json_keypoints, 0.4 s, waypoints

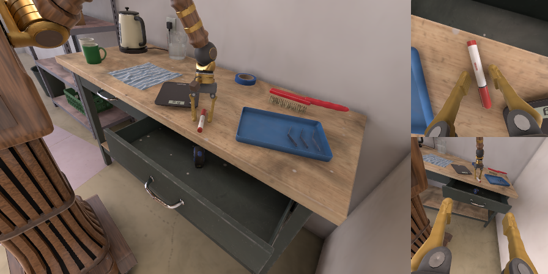R 444 -68 363, -13 95 -29, 99 15 6, 100. L 342 560 172, 23 -20 -95, -76 -65 -5, 37. Camera 756 138 546, -53 58 -61, 69 72 8
{"right": {"points": [459.0, -182.2, 397.4, 384.6, -77.0, 359.7, 503.1, -59.3, 366.5]}, "left": {"points": [313.5, 583.4, 286.4, 319.9, 541.1, 170.8, 363.2, 578.1, 173.7]}}

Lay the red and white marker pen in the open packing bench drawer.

{"right": {"points": [458.8, -182.2, 397.3, 384.6, -77.0, 359.6, 503.2, -59.4, 366.5]}, "left": {"points": [313.6, 584.2, 286.0, 330.5, 550.8, 171.1, 352.5, 569.6, 172.5]}}
